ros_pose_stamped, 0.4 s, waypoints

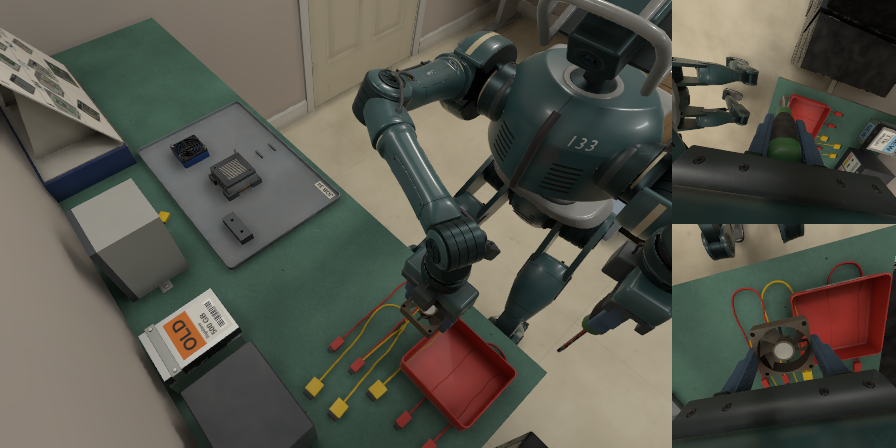R 471 67 102, 0 0 -100, -1 100 0, 69. L 377 252 269, 1 -1 -100, 100 9 1, 29. Base. Camera 779 196 778, -36 -45 -82, -77 64 -1
right_pose: {position: {x: 0.4710, y: 0.0670, z: 0.1016}, orientation: {x: -0.005, y: 1.000, z: -0.001, w: 0.002}}
right_gripper: {position: 0.0692}
left_pose: {position: {x: 0.3765, y: 0.2525, z: 0.2692}, orientation: {x: 0.673, y: 0.739, z: -0.003, w: 0.008}}
left_gripper: {position: 0.0289}
base: {forward: 0.0000, left: 0.0000, turn_left: 0.000}

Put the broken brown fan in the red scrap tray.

right_pose: {position: {x: 0.4710, y: 0.0668, z: 0.1017}, orientation: {x: -0.005, y: 1.000, z: -0.001, w: 0.002}}
right_gripper: {position: 0.0635}
left_pose: {position: {x: 0.3765, y: 0.2522, z: 0.2696}, orientation: {x: 0.673, y: 0.739, z: -0.002, w: 0.008}}
left_gripper: {position: 0.0003}
base: {forward: 0.0000, left: 0.0413, turn_left: 0.000}
